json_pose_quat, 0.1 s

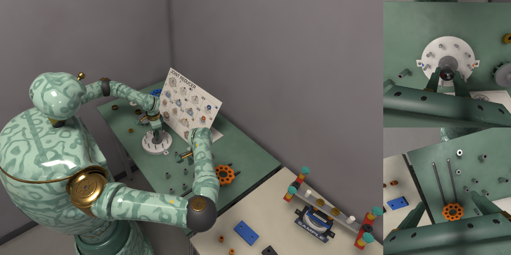R 446 -251 163, 0 0 -100, 0 100 0, 110. L 447 121 79, 0 0 -100, 22 98 0, 31. Base. Camera 85 -696 1002, 42 57 -71, 81 -59 0
{"right": {"position": [0.446, -0.251, 0.163], "rotation": [0.000, 0.000, -1.000, 0.000], "gripper": 0.110}, "left": {"position": [0.447, 0.121, 0.079], "rotation": [0.000, 0.110, 0.994, 0.002], "gripper": 0.031}, "base": [0.000, 0.000, 0.000]}

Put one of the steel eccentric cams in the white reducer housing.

{"left": {"position": [0.446, 0.121, 0.068], "gripper": 0.000}}
